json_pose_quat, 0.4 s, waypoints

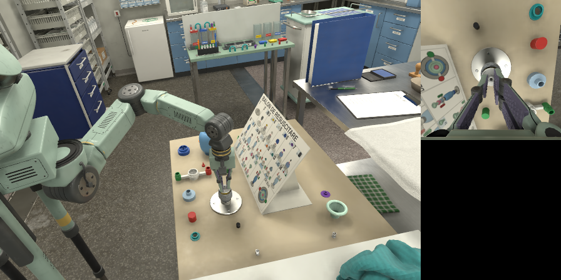R 677 -55 97, 0 0 -100, -91 42 0, 11. Base. Camera 407 -685 767, 29 77 -57, 91 -41 -10
{"arm": {"position": [0.677, -0.055, 0.097], "rotation": [0.000, -0.539, 0.843, -0.001], "gripper": 0.011}, "base": [0.000, 0.000, 0.000]}

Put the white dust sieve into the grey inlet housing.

{"arm": {"position": [0.678, -0.053, 0.091], "rotation": [0.000, -0.539, 0.842, -0.001], "gripper": 0.008}}
